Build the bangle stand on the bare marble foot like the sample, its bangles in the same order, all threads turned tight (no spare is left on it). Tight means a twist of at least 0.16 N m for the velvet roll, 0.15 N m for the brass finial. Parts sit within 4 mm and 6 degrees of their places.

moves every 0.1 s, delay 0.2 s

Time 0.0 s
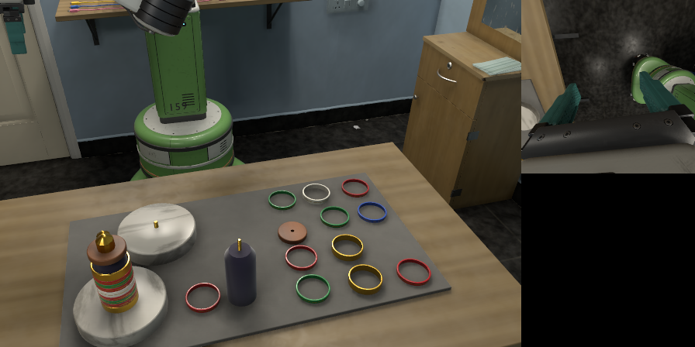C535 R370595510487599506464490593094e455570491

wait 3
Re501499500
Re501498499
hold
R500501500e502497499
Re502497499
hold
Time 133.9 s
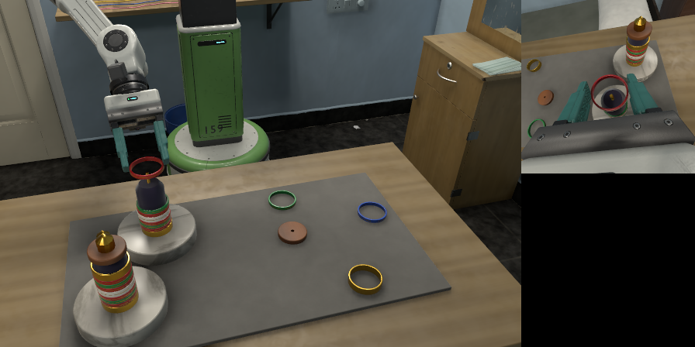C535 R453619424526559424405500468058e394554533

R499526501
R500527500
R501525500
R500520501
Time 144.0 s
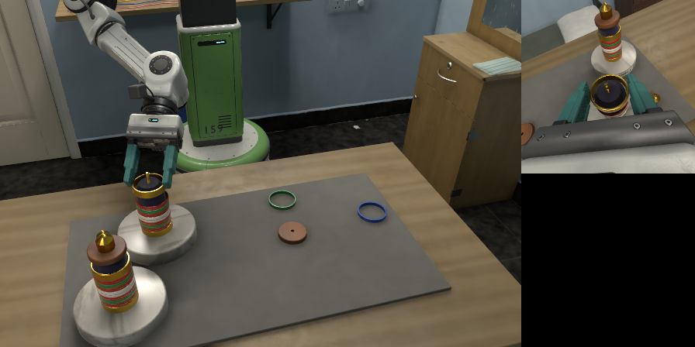C535 R452633424493552415400500508059e406580537

hold
hold
hold
R500500500
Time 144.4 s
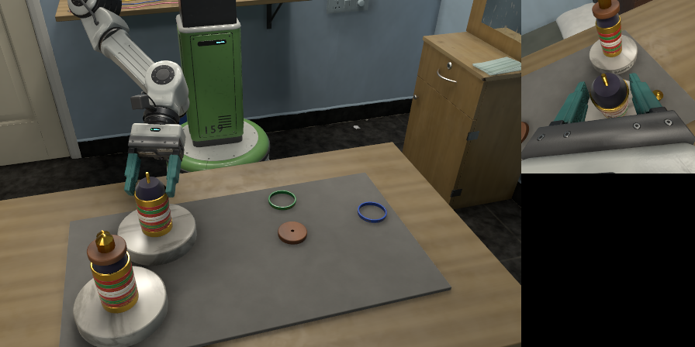C535 R452635424493552415400500509069e407581538

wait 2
R500493509e498497509
R503486519e495493515
R513480526500499500500e494491515
R525479527501498500500e497495509
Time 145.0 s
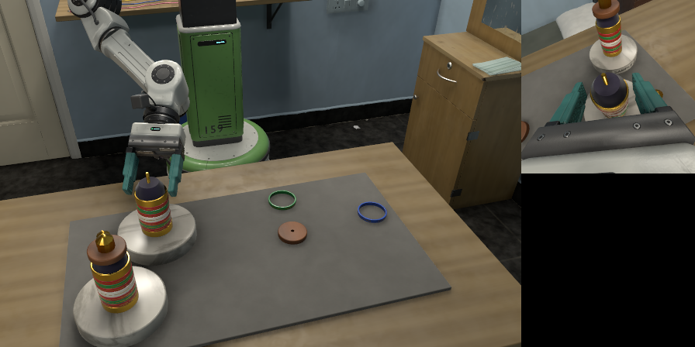C535 R452633427493552415400500509073e406580541

R540487516501497500500e504507492
R551498503501496500500e513519476
R556507495502495500500e521526468
R555512494502495500500e526528470
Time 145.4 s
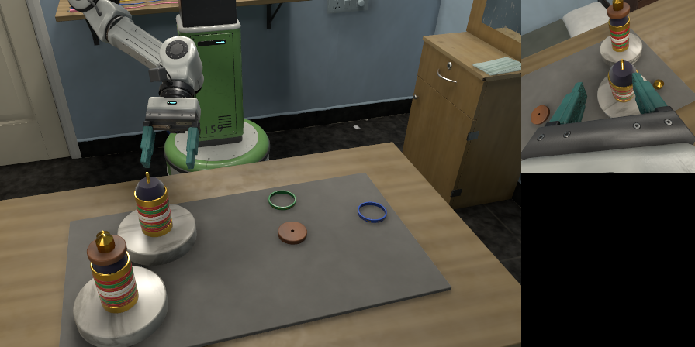C535 R465627435496553415400500505073e408582538

R553518494501495500500e530528473
R552522495501496500500e532528477
R550525495501496500500e534527480
R549527495501496500500e535525483
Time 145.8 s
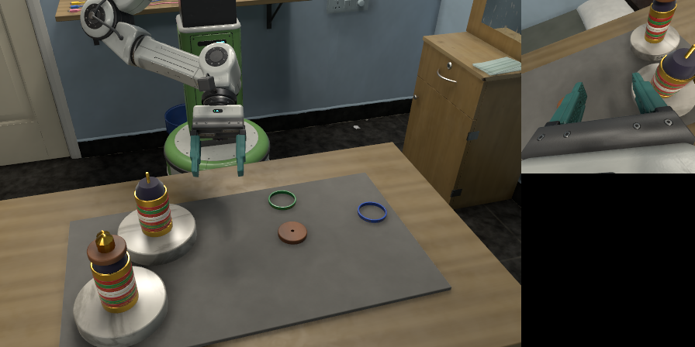C535 R488633432502555417400500498073e420594526

R547528495502496500500e536523486
R545527496502496500500e536520489
R536521497501496500500e529515493
R525514498
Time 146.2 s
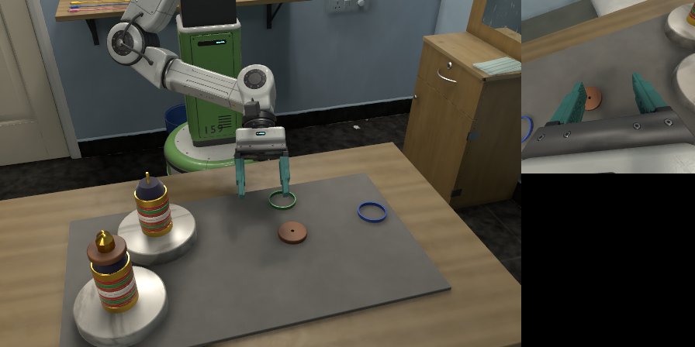C535 R509645430506557418400500492073e436604520

R512507499
hold
R500500500
hold
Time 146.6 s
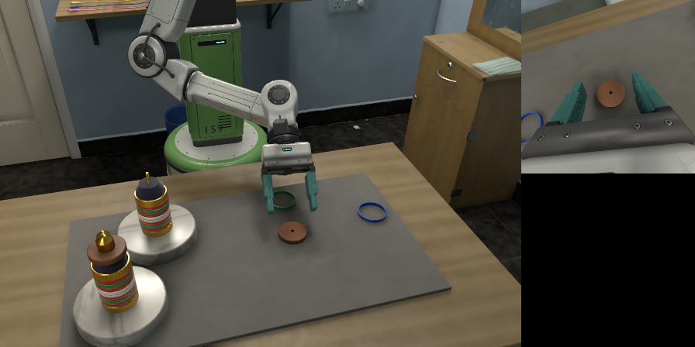C535 R518650429508558419401500490073e442607519

R500501500
R500509495
R501519491
R501524492
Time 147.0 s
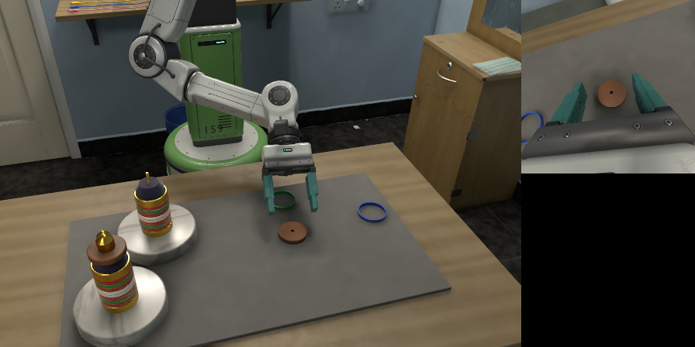C535 R518652428508558419401500490073e442607518

R501522495
R500514498e505503502
Re502502503
hold
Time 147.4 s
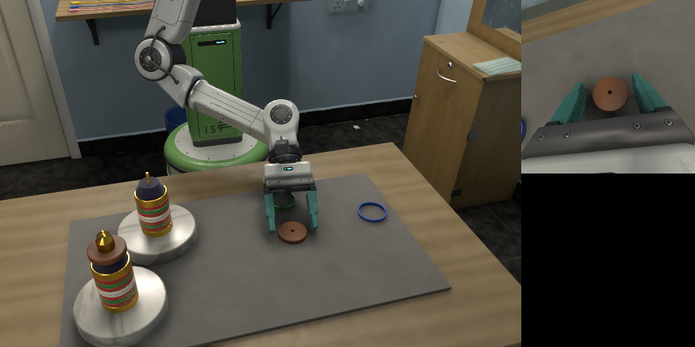C535 R518660425508557419401500490073e446609518

R500499500500499500460
R500500500500500500460
R500500500500500500460
hold
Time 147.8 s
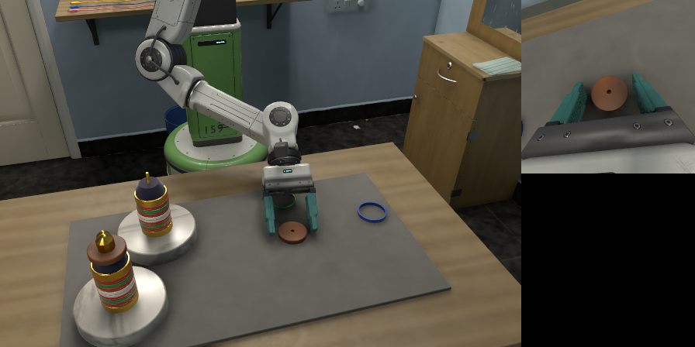C535 R518661425509557419401500489073e445609518

hold
hold
hold
R500500501500500500460
R500500501500500500460
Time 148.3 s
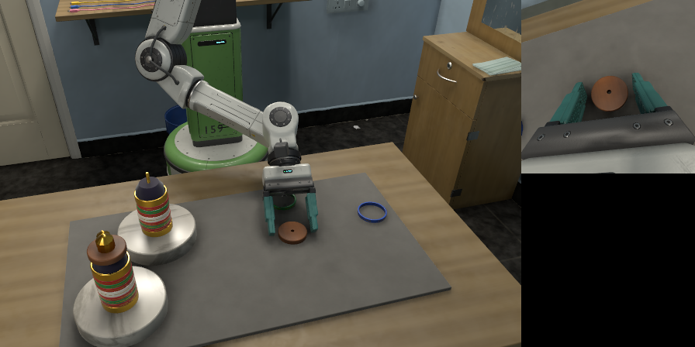C535 R518661425509557419401500489064e445609518

R500500500500500500490
R500500500500500500490
R500500500500500500490
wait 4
R499488500
R496476500
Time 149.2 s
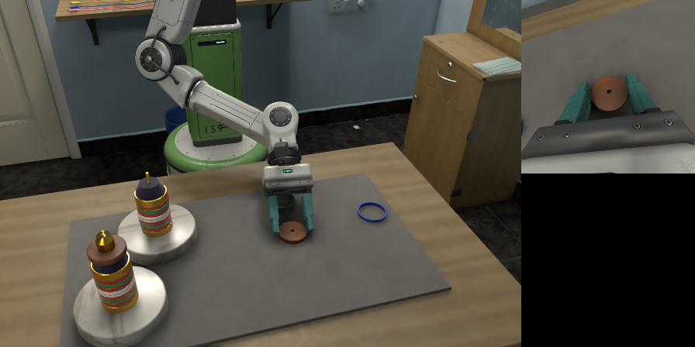C535 R518661425509557419401500489056e445609518

R484465499500502500500e482491500
R471461498500503500500e475487503
R460461498500504500500e468483505
R456464498500504500500e466480506
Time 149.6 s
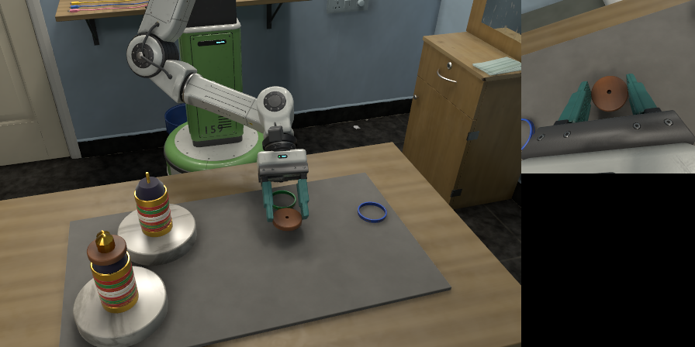C535 R512647425507558419400500491056e438605518

R454465499500505500500e467479508
R454465499500505500500e469478509
R454465498500505500500e470477510
R454466498500504500500e471476511
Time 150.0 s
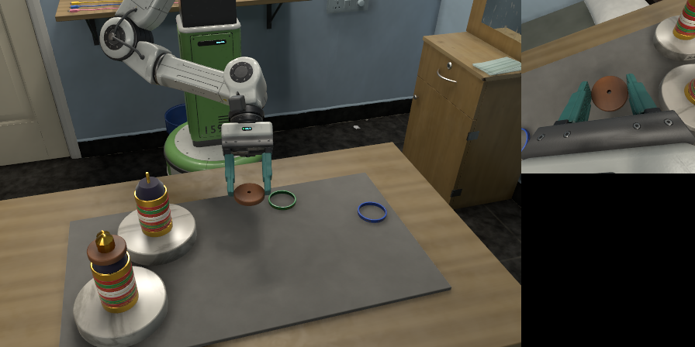C535 R492632425502558418400500498056e423596522

R452470498500504500500e472475515
R448476498500505500500e474475518
R446486498500506500500e477476522
R447495498500506501500e481479522
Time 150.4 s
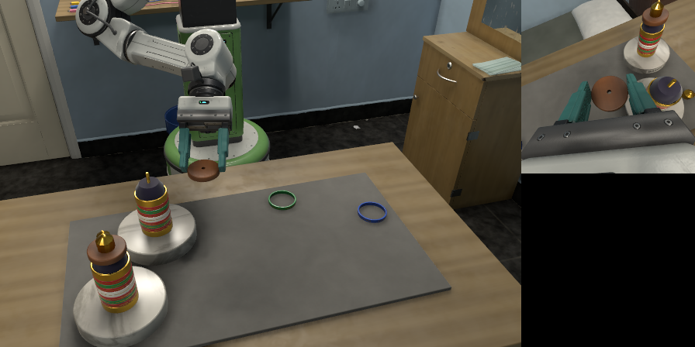C535 R471619424497558419400500504056e411585528

R457500499500504501500e488485520
R470502499500503500500e492491515
R484502500
R495501500
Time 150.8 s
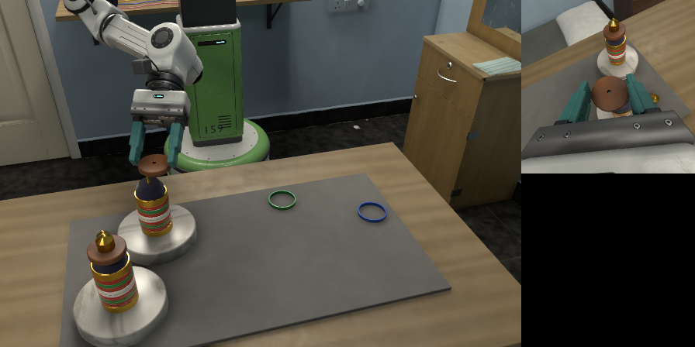C535 R453619424491558419401500511056e405578537

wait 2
R500500500
R500502500
R500503500
R500503500
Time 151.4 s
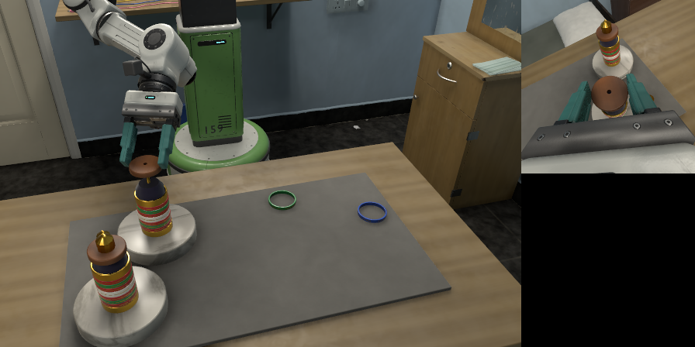C535 R452619424491558419401500511056e405578537

R500504500
R500505500
R501505500
R500505500
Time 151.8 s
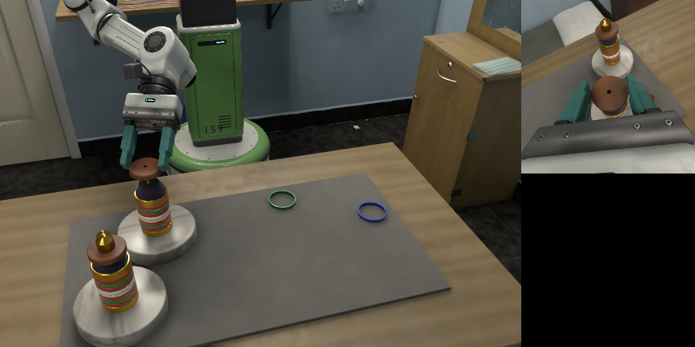C535 R451621424491558419401500512056e406579537

R500505500
R500505500
R500506500
R500506500
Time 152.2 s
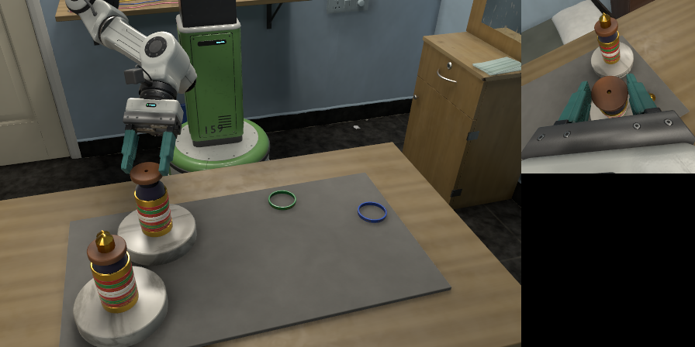C535 R452623424491558419401500511056e406580538

R500505500
R500505500
R500504501
hold
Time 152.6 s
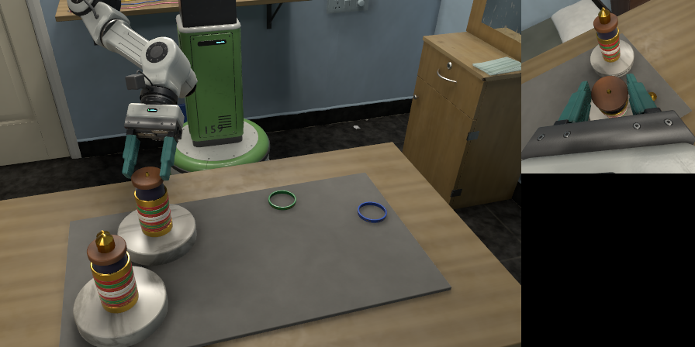C535 R452626424491558419401500512056e407581538

hold
hold
R500500500500500500517
hold
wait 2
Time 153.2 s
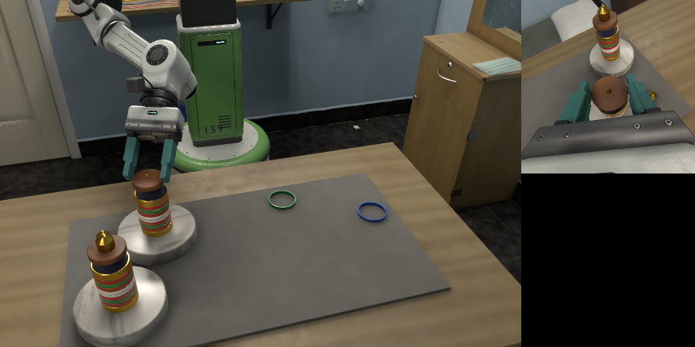C535 R452627424491558419401500512056e407581538

hold
hold
R500494500
R499483500501502500500e496494496
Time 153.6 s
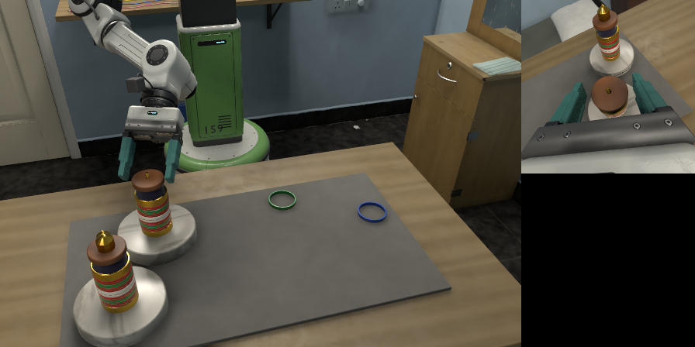C535 R452627424491558419401500512073e407581538

R492479499506509499500e494491485
R481484499514519497500e496491471
R476492499520526494500e501494462
R476499501522529491500e506499461
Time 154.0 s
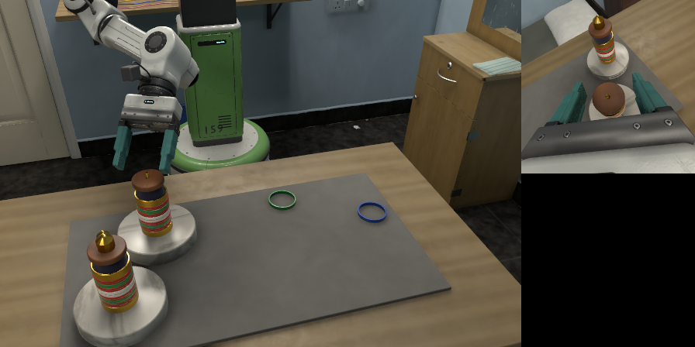C535 R448620424481566427403501525073e405578532

R476502502522530489500e510503464
R477503502521530487500
R478507502519530485500
R480515501516530483500
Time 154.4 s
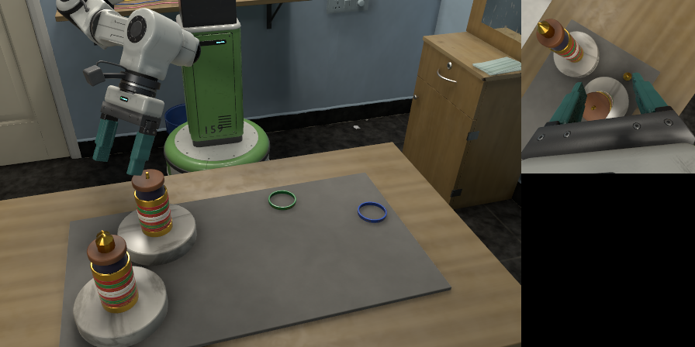C535 R437620424470588463423501564073e409578517

R482527500513528483500
R485542500511525484500
R488551500508521486500
R490553499505517488500
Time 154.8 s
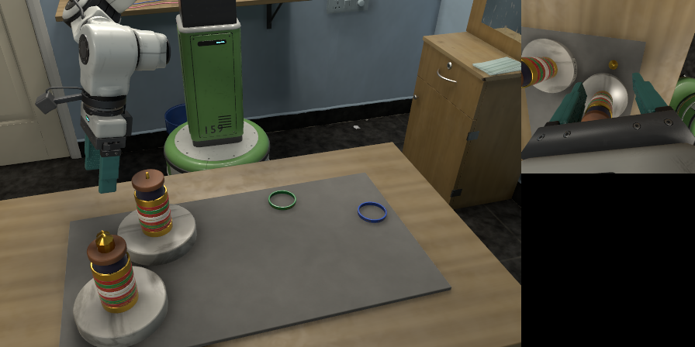C535 R430632424485599492456500590073e415583511

R492545499503513491500
R495533499502509494500
R497520499501505496500
R498508499
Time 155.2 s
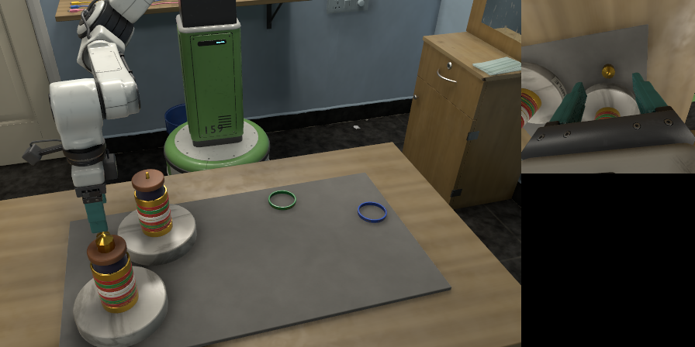C535 R426651424499600500475499597073e420589509

R499501500
hold
hold
R500509500500500500471
R501519501
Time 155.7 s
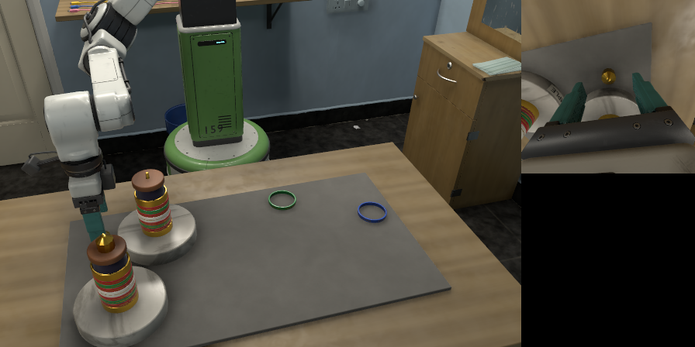C535 R426653424500600500476500597073e421589509

R501523501
R500521500
R500512500
R500504500
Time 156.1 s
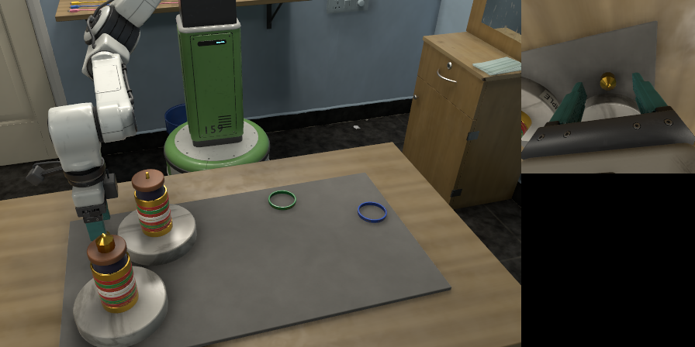C535 R426661424500600501477500597067e424591509

hold
R500500500499500500460
R500499500499500500460
R500499501500500500464
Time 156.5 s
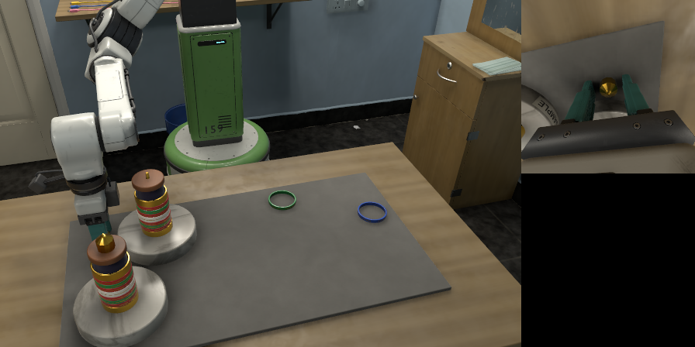C535 R426663424500600500476500597040e424592509

hold
hold
hold
hold
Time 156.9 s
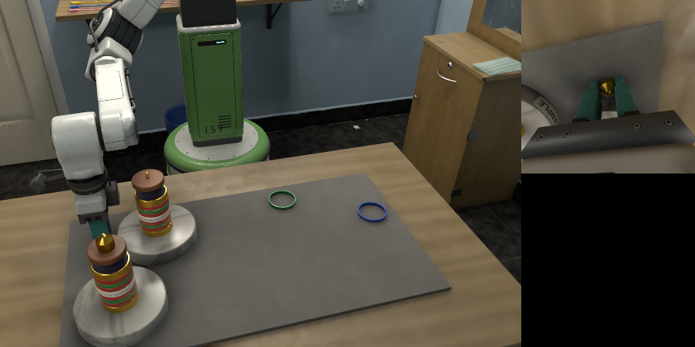C535 R426663424500600500476500597024e424592509

hold
R500490500
R500478500
R501463500e488489501
R503453500500497500500e485485500
R509449501500489500500e484483498
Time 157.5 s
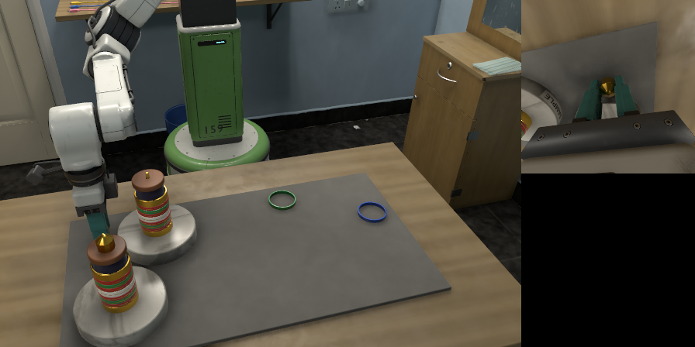C535 R426654424500600500476500597024e421590510

R516451502501481500500
R522452502501475500500
R525454502500472500500e482472490
R527461502500469500500e480466488
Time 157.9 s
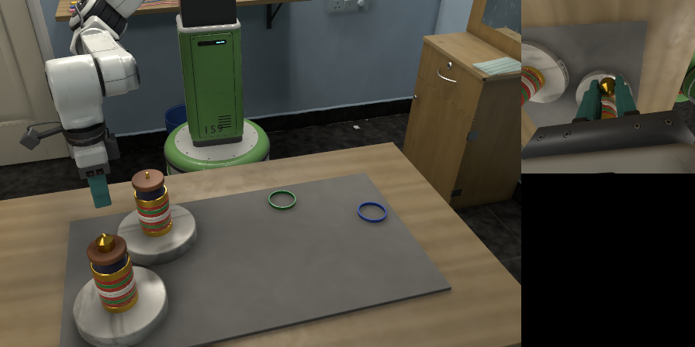C535 R432633425500600500453500588024e415582508

R529470503501466500500e486471487
R531484503501465499500
R530496503500466499500
R523502502500472500500
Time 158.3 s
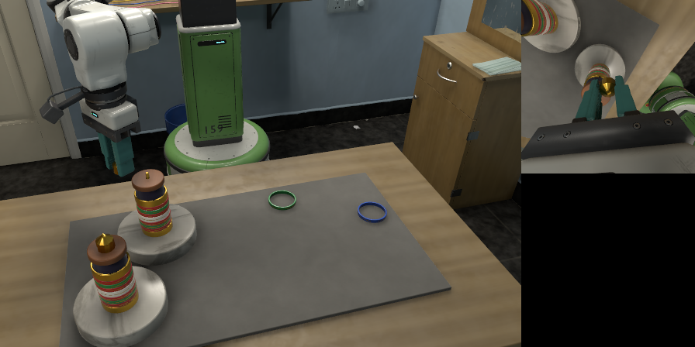C535 R444620426500600500417500556024e409571503

R516502502500481500500
R509501501500490500500
hold
hold
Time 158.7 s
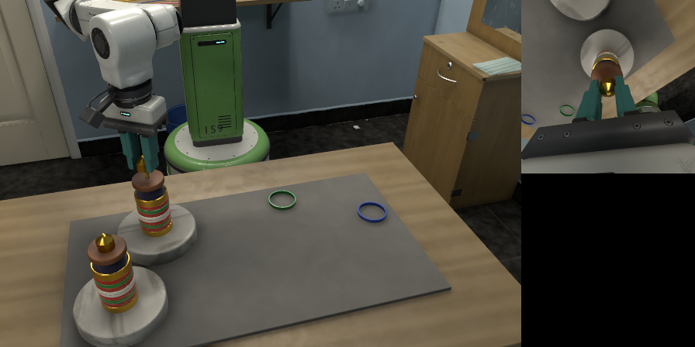C535 R452621426500600500404500529024e410570501

hold
R499500500
R499502500
R500503500
R500503500
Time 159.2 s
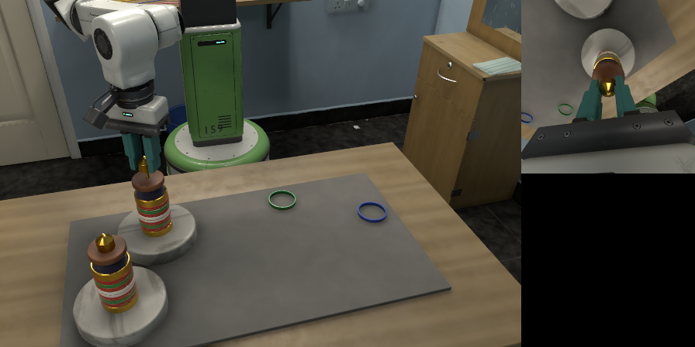C535 R452622426500600500404500528024e410570501

R500503500
R500504500
R500504500
R500505500
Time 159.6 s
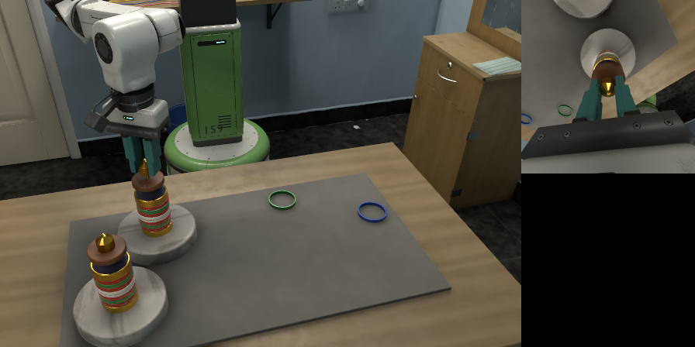C535 R452623426500600500404500528024e410571501

R500505500
R500505500
R500504500
R500499500
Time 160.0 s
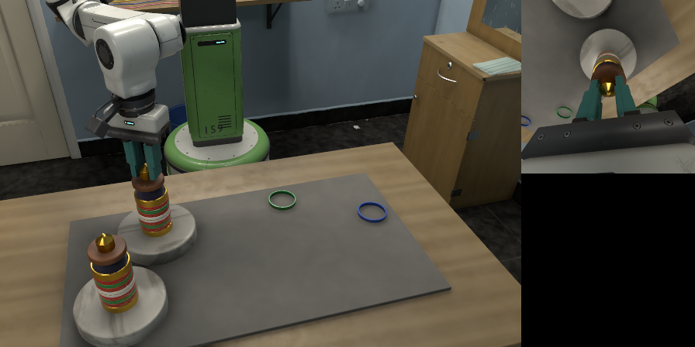C535 R452626426500600500404500528024e411572501

hold
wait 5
R500500500500511500500
R500501500500528500500
R500502500500539500500
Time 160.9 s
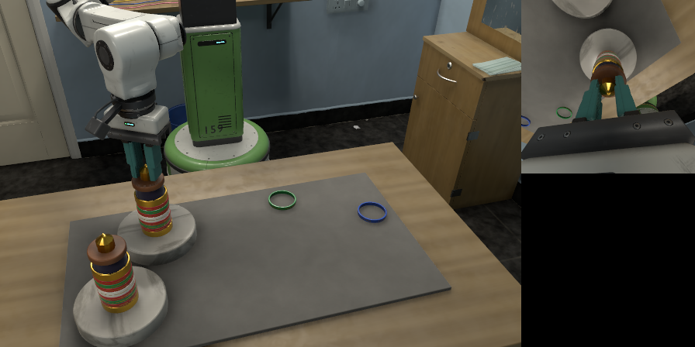C535 R452626426500600500406500534024e411572501

R500502500500543500500
R500501500500543500500
R500501500500543500500
R500501500500544500500
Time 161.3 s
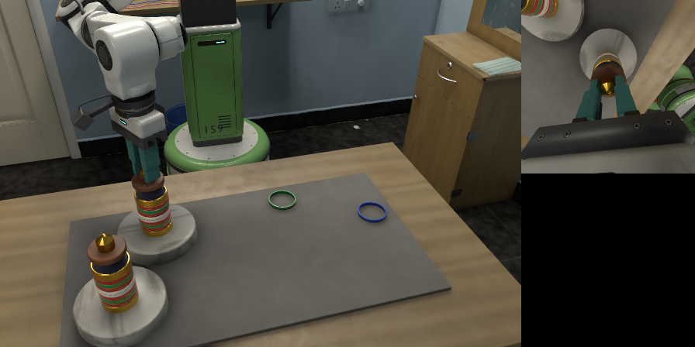C535 R452626426500600500442500581024e416580503

R500501500500544500500
R500501500500543500500
R500500500500543500500
R500501500500543500500
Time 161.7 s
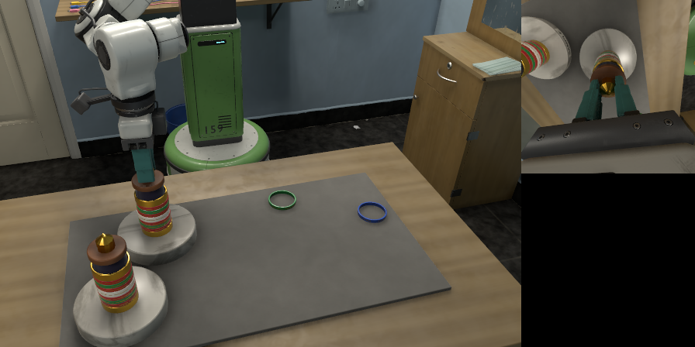C535 R452626426500600500502500600024e422588504

R500501499499543500500
R500500499499543500500
R500501499500543500500
R500501499500543500500
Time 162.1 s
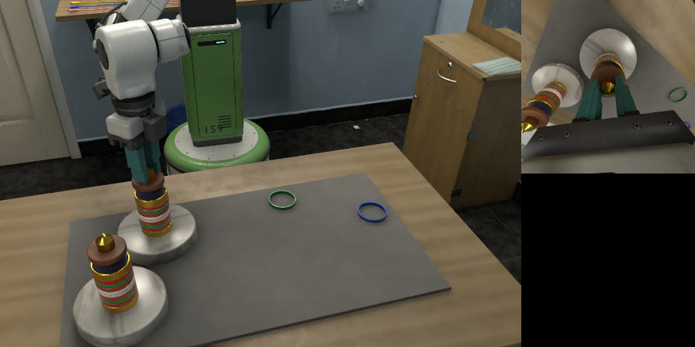C535 R452626426500600500561500580024e430595504

R500500499499543500500
R500500499499543500500
R500500499500543500500
R500501499500543500500
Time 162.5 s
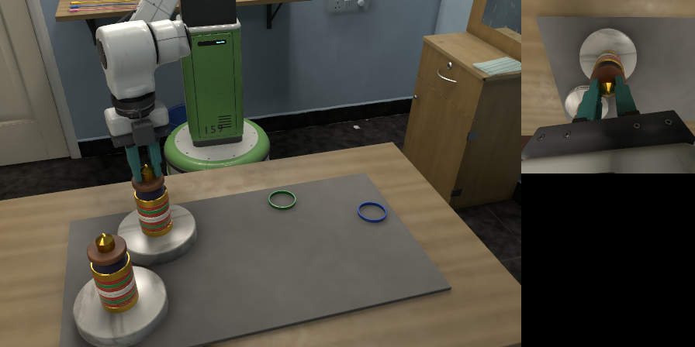C535 R452626426500600500596500528024e434598504

R500501499499543500500
R500500499499543500500
R500500499500543500500
R500501499500543500500
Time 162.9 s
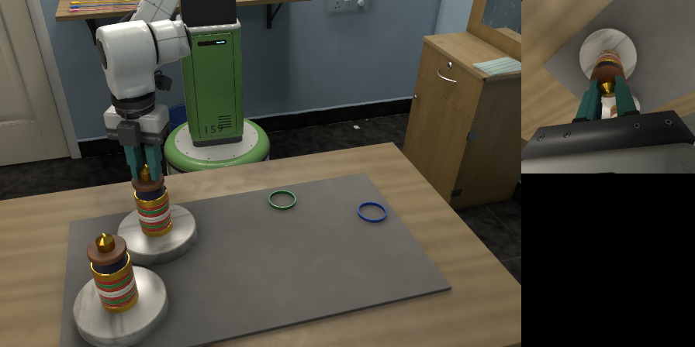C535 R452626426500600500594500465024e434598504

R499501499499543500500
R499501499499543500500
R499500499500543500500
R500500499500543500500
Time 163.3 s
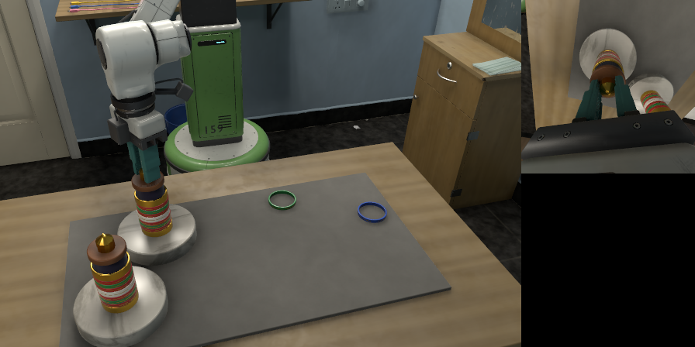C535 R452626426500600500555500416024e434598504

R499500500499543500500
R499501500500543500500
R499500500500543500500
R499501500500543501500
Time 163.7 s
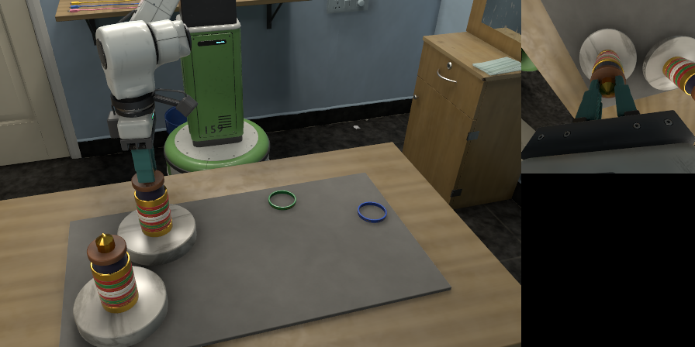C535 R452626426500600500494500400024e434598504

R499501500500535500500
R499501500500519500500
hold
hold
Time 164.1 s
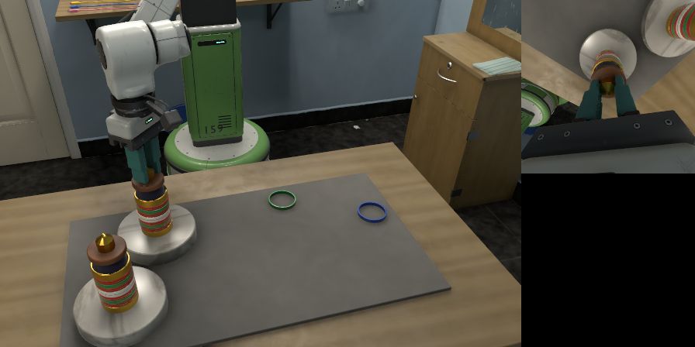C535 R452626426500600500449500414024e434598504

R500500500500500500510
hold
hold
hold
R500499500500497500500
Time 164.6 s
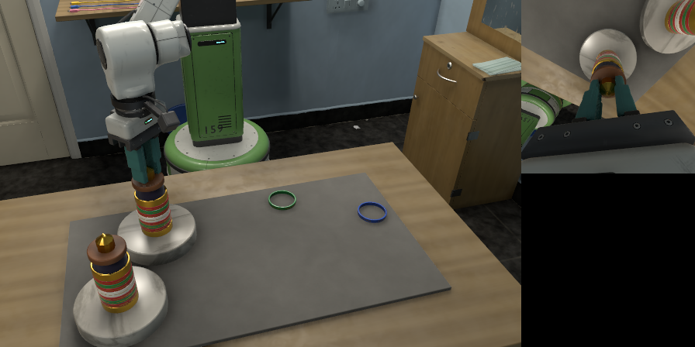C535 R452626426500600500448500415032e434598504

R500499499500480501500e475481499
R500500499500460501500e450457498
R498500501500450500500e442440495
R500500502500447499500e457448494
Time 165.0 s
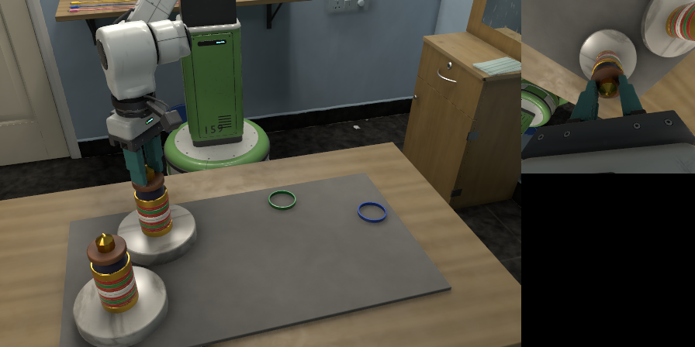C535 R452626426499600500466500406034e424589504

R500500502501447499500
R500500501501447499500e486476495
R500499500500447500500
R500499500500448500500e489477495
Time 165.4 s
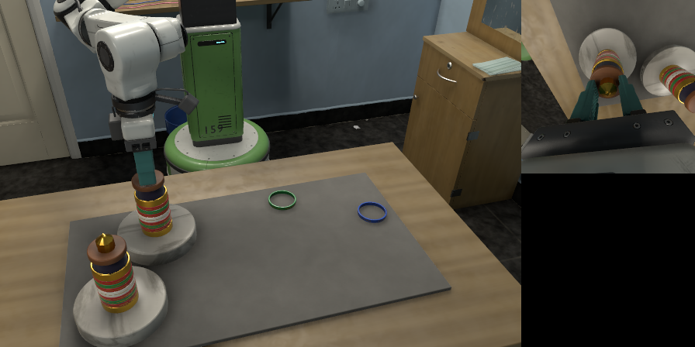C535 R452626426500600500532500405034e412575502

R500499500500448500500
R500499500500447500500
R500500500500447500500
R500500500500448500500
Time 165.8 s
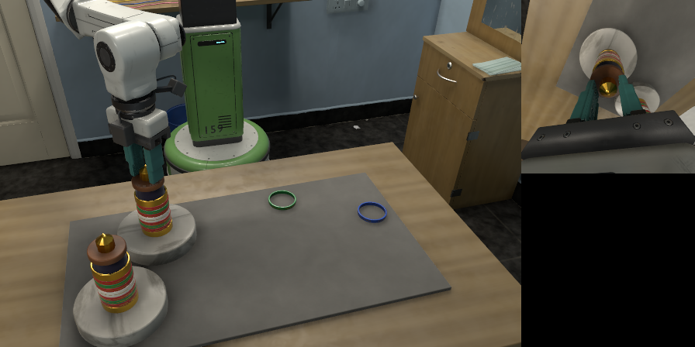C535 R452626426499600500593500464034e407563499

R500500500500448500500
R500499500500448500500
R500499500500447500500
R500499500500447500500
